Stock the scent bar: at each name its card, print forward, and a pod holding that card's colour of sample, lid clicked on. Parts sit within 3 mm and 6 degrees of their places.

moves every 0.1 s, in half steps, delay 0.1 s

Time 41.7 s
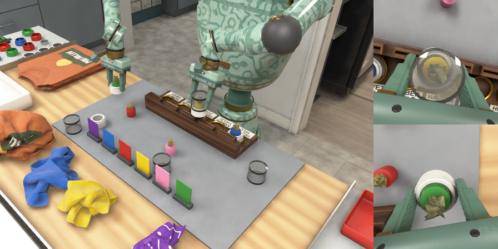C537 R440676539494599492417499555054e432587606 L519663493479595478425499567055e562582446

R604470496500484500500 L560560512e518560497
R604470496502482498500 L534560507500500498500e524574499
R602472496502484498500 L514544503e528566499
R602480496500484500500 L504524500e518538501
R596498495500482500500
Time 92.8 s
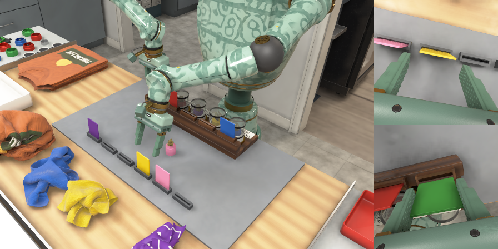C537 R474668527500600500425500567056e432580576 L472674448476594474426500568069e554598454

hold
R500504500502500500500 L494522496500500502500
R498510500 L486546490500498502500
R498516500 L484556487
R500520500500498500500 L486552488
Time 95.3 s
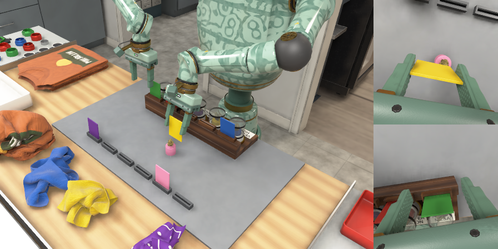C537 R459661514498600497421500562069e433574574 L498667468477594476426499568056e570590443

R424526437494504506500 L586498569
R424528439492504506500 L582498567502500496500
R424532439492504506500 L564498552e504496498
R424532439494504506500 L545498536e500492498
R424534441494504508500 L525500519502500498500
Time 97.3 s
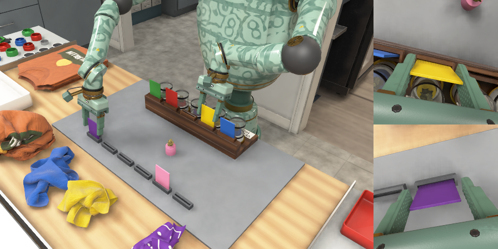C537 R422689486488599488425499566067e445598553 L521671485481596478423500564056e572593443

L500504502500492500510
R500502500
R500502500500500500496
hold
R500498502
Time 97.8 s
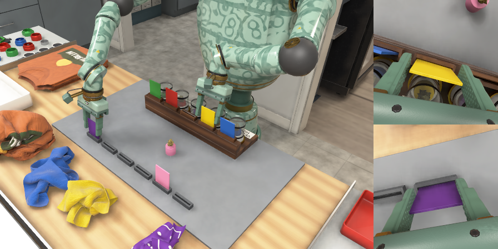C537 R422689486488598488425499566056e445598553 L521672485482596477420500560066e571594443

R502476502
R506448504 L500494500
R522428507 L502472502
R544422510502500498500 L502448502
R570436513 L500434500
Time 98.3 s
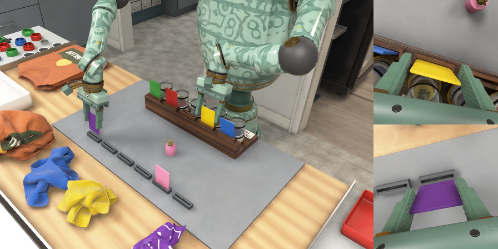C537 R424680486488598487425499566056e441591557 L520670485482596477420500560066e571592443

R594456515504502498500 L504432496502500498500
R605468518 L527446473506502496500
R609472518502500498500 L552464446508502492500
R611474516502500498500 L571482428510504490500
R611474516504500498500 L575494423510506490500
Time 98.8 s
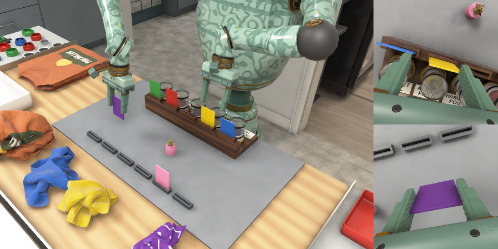C537 R448667490489599488425499567056e438580559 L526655479485597480420500560066e581580438

R609474518e513490476 L577500421510504490500
R609474518502500496500 L577500421510504490500
R607474518502500496500 L575498421510506490500
R607474518 L575498421510506490515
R607474516502500498500 L575500421510504490500
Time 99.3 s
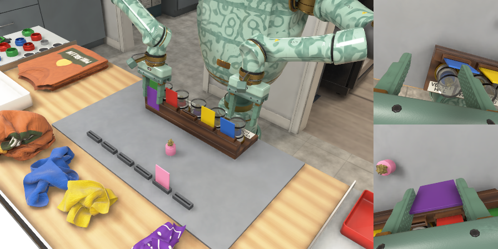C537 R477660494491599490426500567056e442576552 L546654457492599491424500564066e616579438

R604482516 L571498424510504490518
R594514515504500498500 L556498440508504492500
R576546511 L539498459504504494500
R542556506 L521500479
R514550503500500498500
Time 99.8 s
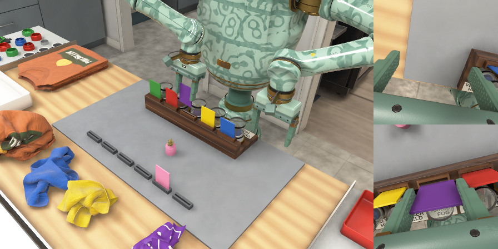C537 R505663498492599493426499567056e454581538 L564654438499600500426499568095e634579444

R502530504 L498498502500500498500
R498508502 L498498502
hold
hold
R500500498
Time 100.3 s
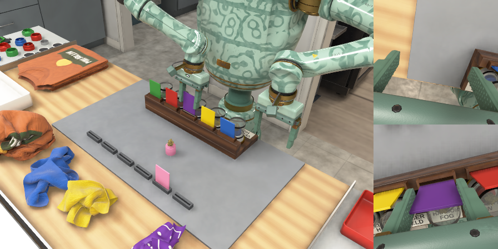C537 R506668498493599493426499567056e454583537 L564654438500600500426500568095e634579443

R498504498500498498500
R498512500
R500518500500498500500
R502522500500492500500
R500522500500484500500
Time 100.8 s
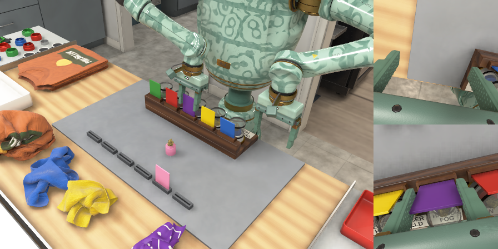C537 R505672498493600493424500565056e454586537 L564654438500600500426500568095e633579443

R500512500500486500500
R500502500500492500510
hold
hold
hold
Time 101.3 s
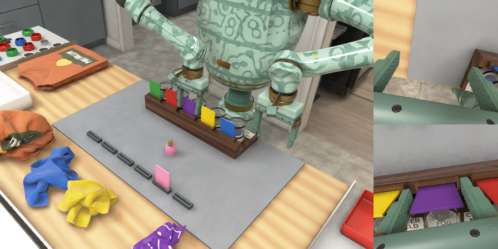C537 R505674498494600493419500559066e455586537 L564654438500600500426500568095e633579443

R500494502
R500474502
R500450502
R500436500
R496434504
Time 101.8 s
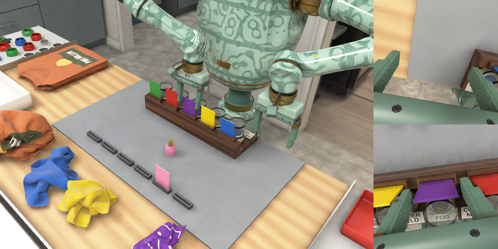C537 R505664498494600492419500559066e453580538 L564654438500600500426500568095e633579443

R473446523e469466533
R444460544502502498500
R426480559504504498500
R418494565504504498500
R416498567502504498500
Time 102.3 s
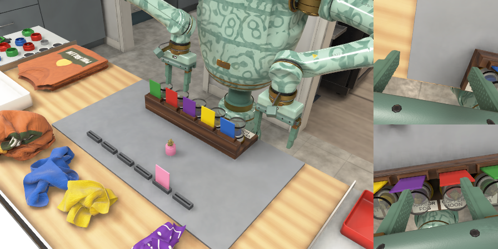C537 R490655510495600494420500561066e441572554 L563654438500600500426500568095e634579443

R416498567502504498500
R415500569504504498500
R415500569504504496500
R416500565504504498500
R416500565504504498500
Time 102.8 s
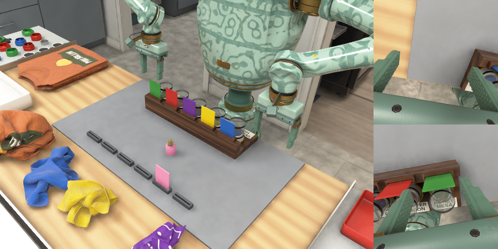C537 R467655528498600496423501563066e431570584 L564654438500600500426500568095e634579443

R416500567504504498500
R416498567504504498515e504510604
R416498567504504498500e510516600
R420500563502504498521e517520591
R436500550502504500500e516516565
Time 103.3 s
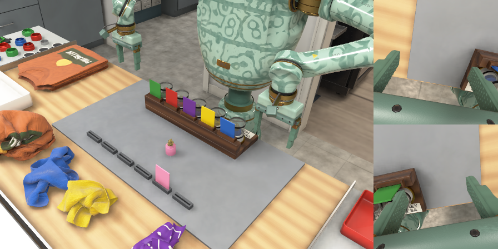C537 R447655544500600498425501566094e432571608 L564654438500600500426500568095e634579443

R455500536e513512540
R475500517
R492500506502500500500
hold
hold
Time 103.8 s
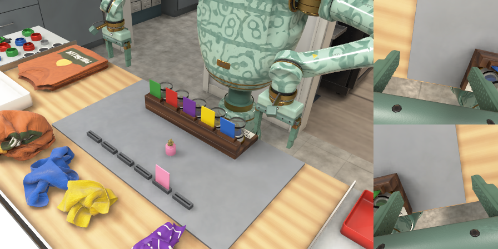C537 R438655551501600500426501567095e435574619 L564654438500600500426500568095e634579443

L481504521500500498495
L460508545502500496489
L446510560504500496500
L438510566506500496494
L435510570506500496500
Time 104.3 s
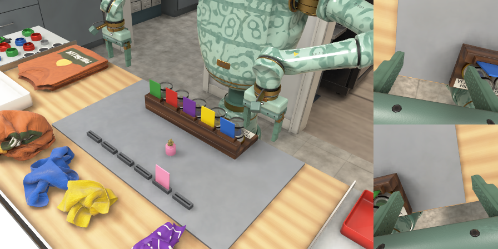C537 R438655551500600500426500567095e435574618 L553656450503600503426501568078e620579438

L437512572506500496494
L437512570506500496500
L440510564506500496500e410498495
L452506550504500496500e426498499
L469504533502500498500
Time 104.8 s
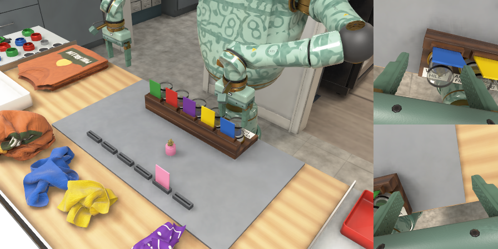C537 R438655551500600500426500567095e435574618 L537659468508599508426501567072e596580436

L487502518502500500500
L498500506502500502497
hold
L500500500500500500500
hold
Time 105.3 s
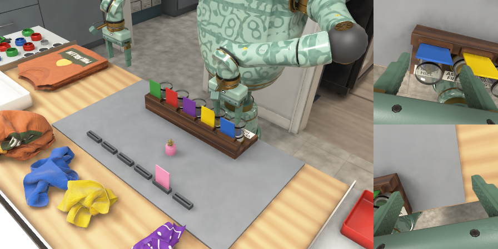C537 R438655551500600500426500567095e435574618 L535659470508599509426500567069e593581436

hold
L502498500
hold
hold
L504524500502500498500
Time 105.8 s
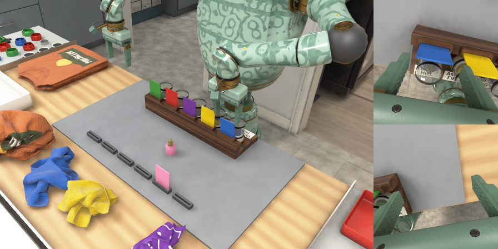C537 R438655551500600500426500567095e435574619 L535659470508599509426500567069e593581436

L508548500
L508556504
L508552504
L506536504
L502520504500500500500
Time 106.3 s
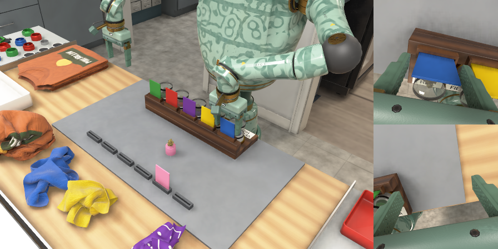C537 R438655551500600500426500567095e435574618 L537672470509599510426500567069e593588437

L500508502
hold
hold
L500500500500500500483
hold
hold
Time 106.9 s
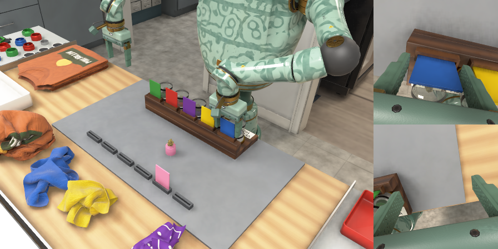C537 R438655551500600500426500567095e435574619 L537673471509599510426500567058e592590437

hold
L502492502496500504500
L502478504490500510495
L502470504488500512500
L500472504488500512500
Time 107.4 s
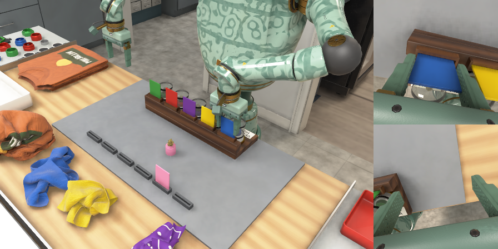C537 R438655551500600500426500567095e435574618 L537671471506600506426500567056e593588437

L500482504492500508500
L500492502
hold
hold
L502504500
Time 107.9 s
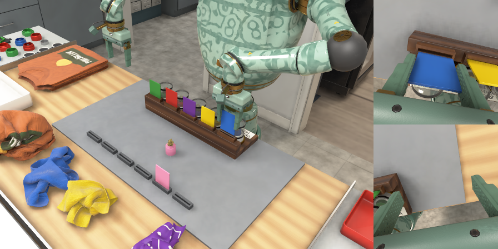C537 R438655551500600500426500567095e435574618 L537667472500600500426500567056e595586436

L502510500
L502516500
L502522500
L502524500500492500500
L502522500500484500500
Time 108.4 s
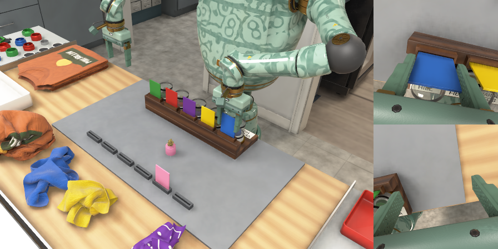C537 R438655551500600500426500567095e435574618 L537671472500600500426500567056e595589437

L500512500500486500500
L502504500500492500510
hold
L500500502500496500500
hold
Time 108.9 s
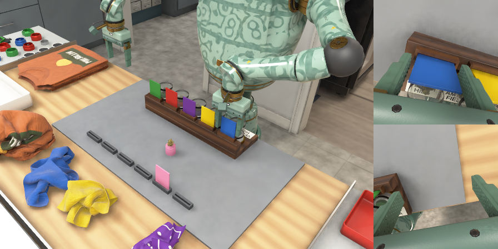C537 R438655551500600500426500567095e435574618 L537674471500600500421500561066e595590437

L500494500
L500476500
L500454500
L500442500
L504438498
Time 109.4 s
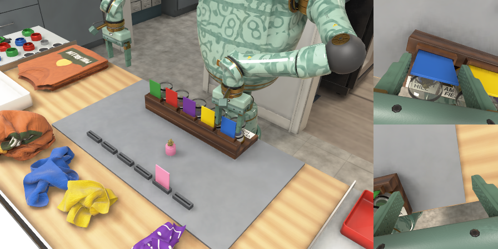C537 R438655551500600500426500567095e435574618 L537667472500600500420500560066e596585436

L517444483500502500500
L531452463500504500500
L546470444502504500500
L559488430500506498500
L563496424500506498500
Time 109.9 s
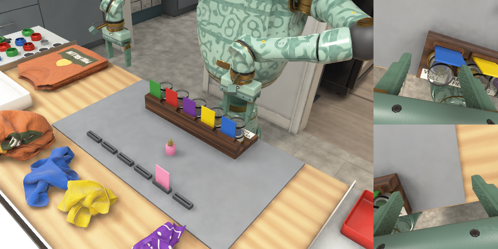C537 R438655551500600500426501567095e435574619 L545655462500600500422499563066e613578437

L563496424500506500515
L561496426500506500500
L558496432498506500524
L546498446
L529498463500502498500
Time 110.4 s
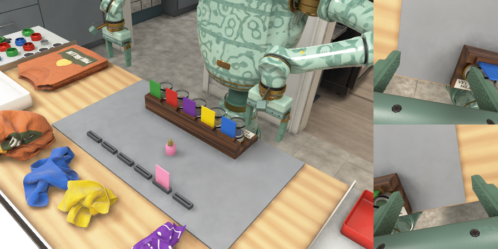C537 R438655551500600500426501567095e435574619 L561654442499600500426499567095e632579443

L515500481500502498500
hold
hold
hold
hold
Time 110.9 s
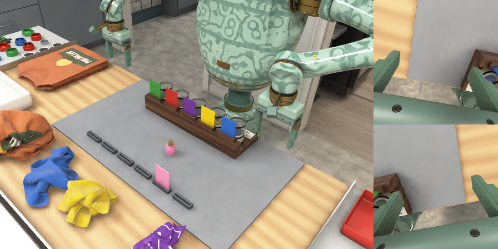C537 R438655551500600500426500567095e435574619 L564654438500600500427500568095e634579443

hold
hold
hold
hold
hold
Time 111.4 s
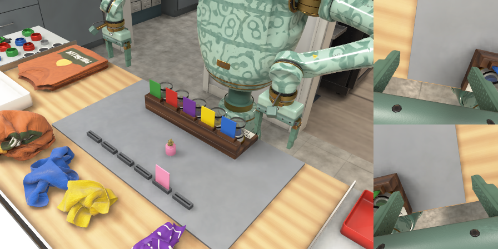C537 R438655551500600500426500567095e435574618 L564654438500600500427500568095e634579443

done
